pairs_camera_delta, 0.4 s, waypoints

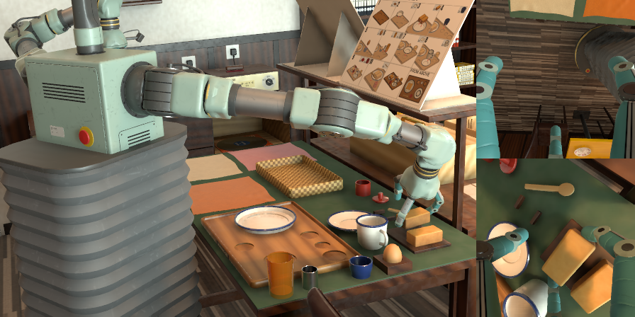R 431 129 1638, -5 68 74, 44 68 -59, 82, tips 0 -49 146, 43 21 147, -45 22 147. L -382 -254 2033, 6 95 30, 79 14 -60, 142, tips 0 82 147, 71 -41 147, -71 -41 147. Base. Camera 702, -6 -95 -30

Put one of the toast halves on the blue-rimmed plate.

R: position x=-13 y=-28 z=+2 rotation rx=+2.6 ry=+1.5 rz=-5.4 grip=-15 thumb thumb_x=+0 thumb_y=+0 thumb_z=+0 index index_x=-12 index_y=-2 index_z=-1 middle middle_x=+12 middle_y=-3 middle_z=-1 | L: position x=+0 y=+0 z=+0 | base forward=+0 left=+0 turn_left=+0.0
